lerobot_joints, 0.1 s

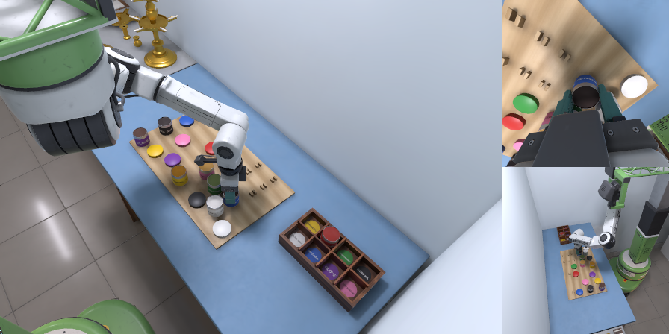R joints -67 67 122 109 -56 -70 -15, 635 27 57, 0 0 -100, -65 -76 0, 49. Torso joints 553. Base. Camera 279 -462 935, 42 47 -78, 77 -64 3
{"j1.pos": -66.8, "j2.pos": 67.4, "j3.pos": 122.5, "j4.pos": 109.4, "j5.pos": -55.9, "j6.pos": -70.2, "j7.pos": -15.0, "grip.pos": 52, "t1.pos": 553.3, "forward.pos": 0.0, "left.pos": 0.0, "turn_left.pos": 0.0}

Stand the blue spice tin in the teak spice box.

{"j1.pos": -66.9, "j2.pos": 67.9, "j3.pos": 122.0, "j4.pos": 110.3, "j5.pos": -56.3, "j6.pos": -70.8, "j7.pos": -15.3, "grip.pos": 43, "t1.pos": 553.3, "forward.pos": 0.0, "left.pos": 0.0, "turn_left.pos": 0.0}
